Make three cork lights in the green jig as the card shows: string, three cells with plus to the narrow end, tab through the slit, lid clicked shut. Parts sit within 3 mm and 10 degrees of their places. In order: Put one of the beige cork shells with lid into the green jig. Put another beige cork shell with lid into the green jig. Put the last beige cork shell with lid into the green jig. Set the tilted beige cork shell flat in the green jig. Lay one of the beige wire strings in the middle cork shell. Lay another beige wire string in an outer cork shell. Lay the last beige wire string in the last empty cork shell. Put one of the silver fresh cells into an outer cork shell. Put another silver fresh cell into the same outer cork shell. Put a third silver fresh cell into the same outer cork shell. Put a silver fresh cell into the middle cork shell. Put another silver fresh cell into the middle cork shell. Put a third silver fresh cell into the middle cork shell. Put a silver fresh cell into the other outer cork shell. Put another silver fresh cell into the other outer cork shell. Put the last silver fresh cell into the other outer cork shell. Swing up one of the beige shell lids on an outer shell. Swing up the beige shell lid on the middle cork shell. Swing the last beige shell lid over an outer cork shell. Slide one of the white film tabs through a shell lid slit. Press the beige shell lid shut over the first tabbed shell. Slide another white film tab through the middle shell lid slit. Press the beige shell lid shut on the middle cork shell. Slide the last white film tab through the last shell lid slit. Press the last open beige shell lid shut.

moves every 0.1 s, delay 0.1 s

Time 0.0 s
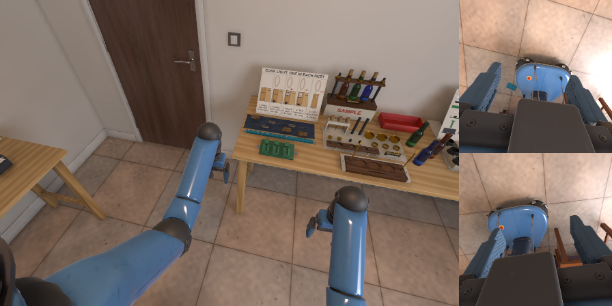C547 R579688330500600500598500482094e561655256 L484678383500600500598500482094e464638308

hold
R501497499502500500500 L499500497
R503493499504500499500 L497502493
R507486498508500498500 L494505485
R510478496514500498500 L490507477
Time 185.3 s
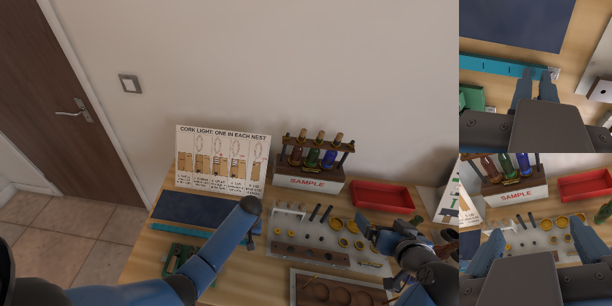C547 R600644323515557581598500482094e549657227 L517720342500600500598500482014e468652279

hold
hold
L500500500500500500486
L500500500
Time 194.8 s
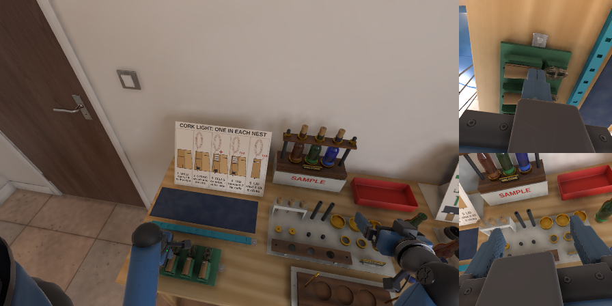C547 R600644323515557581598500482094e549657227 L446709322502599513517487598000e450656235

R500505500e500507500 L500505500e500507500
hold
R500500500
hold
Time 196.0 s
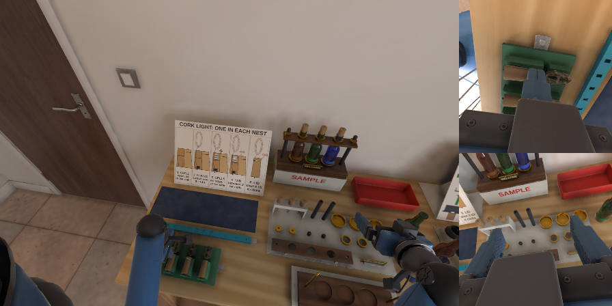C547 R600644323515557581598500482094e549657226 L446709322500600501518499598000e449657242

hold
L500500500500500500500
hold
hold
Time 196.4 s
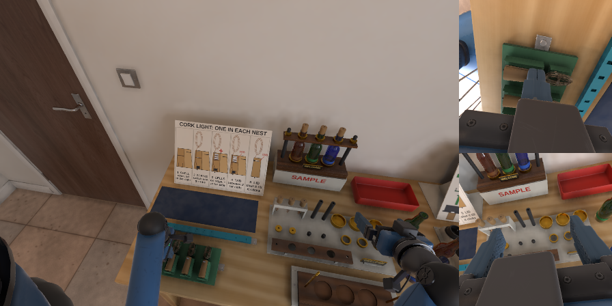C547 R600644323515557581598500482094e549657227 L446709323500600500518500598000e449657243

L500500500500500500510
hold
hold
hold
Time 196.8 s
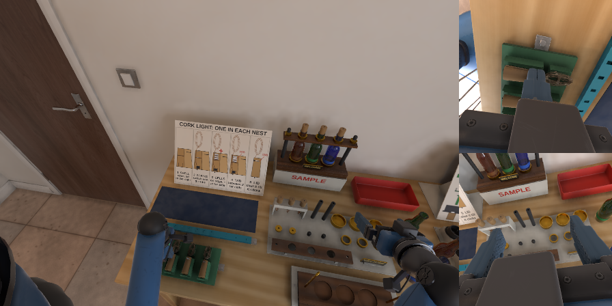C547 R600644323515557581598500482094e549657227 L446709323500600500518500598010e449657243

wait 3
L500501500
L499502500
L499503500
L499504500
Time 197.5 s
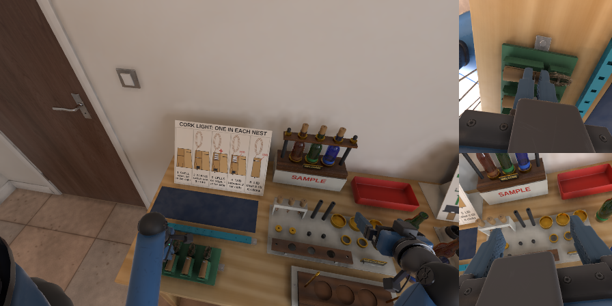C547 R600644323515557581598500482094e549657227 L446710323500600500518500598010e449657243

L499504500
L499504500
hold
hold
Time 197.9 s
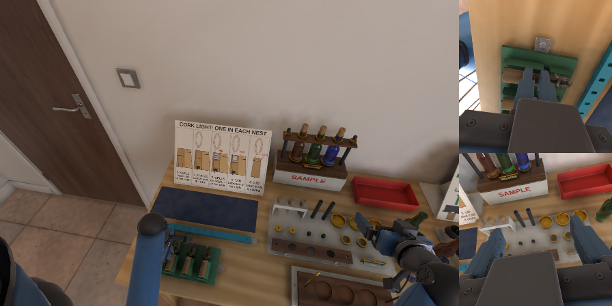C547 R600644323515557581598500482094e549657227 L446711323500600500518500598010e449657243

hold
L500499500
L500492499500501501500
L501483498501507502500
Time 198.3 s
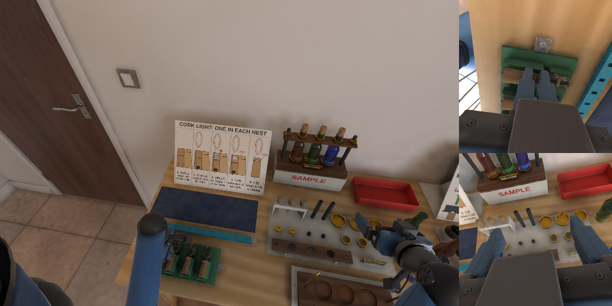C547 R600644323515557581598500482094e549657227 L446710323500600500518500598010e449657243

L504478495501514503540
L507483491502523505540
L509490489503532506540
L510494489504535507540
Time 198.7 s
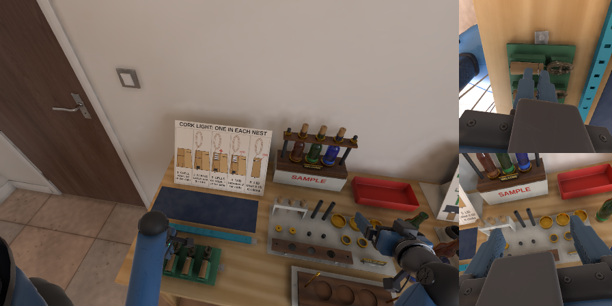C547 R600644323515557581598500482094e549657227 L448703320495600503544499590012e448656238

L511494489505535506540
L511494490506535505540
L511494490506535505540
L512494490507536504531
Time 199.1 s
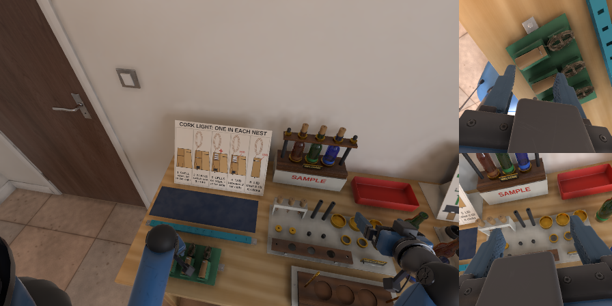C547 R600644323515557581598500482094e549657227 L453700315490598516584500554070e444654227

L513493489507536502500
L514493489507535501500
L513494490507532500500
L510496492506525500500
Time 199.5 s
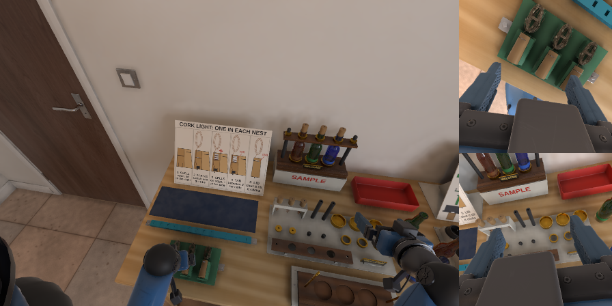C547 R600644323515557581598500482094e549657227 L459697311499596529600500503093e439649215

L507497495504517500500
L504499498502508500500
hold
L500500500
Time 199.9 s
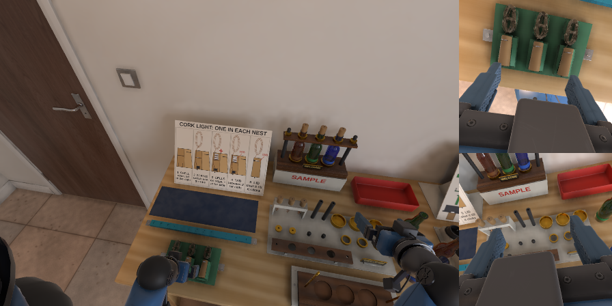C547 R600644323515557581598500482094e549657227 L461696309506594534598500482093e438647212

hold
hold
hold
hold
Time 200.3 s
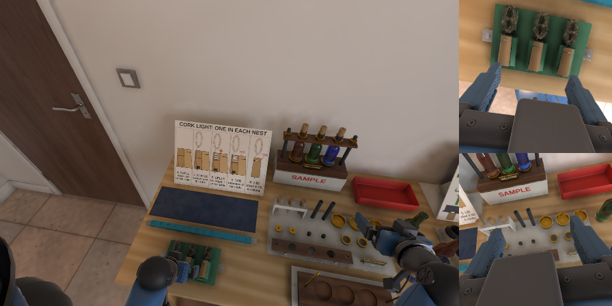C547 R600644323515557581598500482094e549657227 L461696309506594534598500482093e438647211

hold
hold
hold
hold
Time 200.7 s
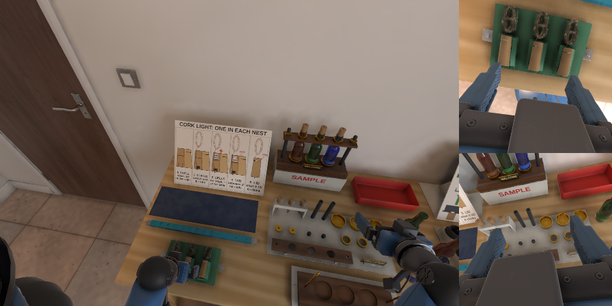C547 R600644323515557581598500482094e549657227 L461696309506594534598500482093e438647211

done
